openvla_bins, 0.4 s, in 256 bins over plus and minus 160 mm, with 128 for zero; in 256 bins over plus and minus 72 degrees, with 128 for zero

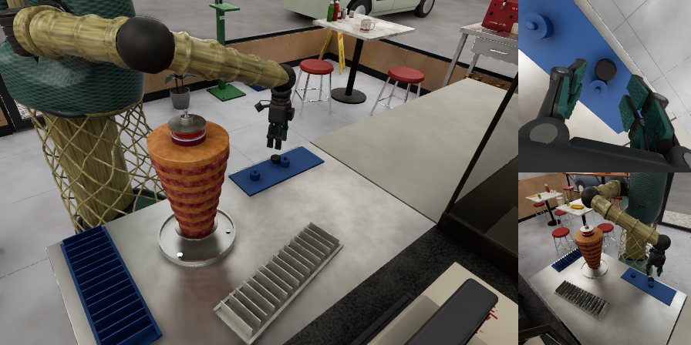R 65 -119 1209, -4 79 61, 35 -56 75, 55. Camera 744, 5 -79 -60

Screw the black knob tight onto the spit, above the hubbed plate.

129 134 134 128 125 128 124
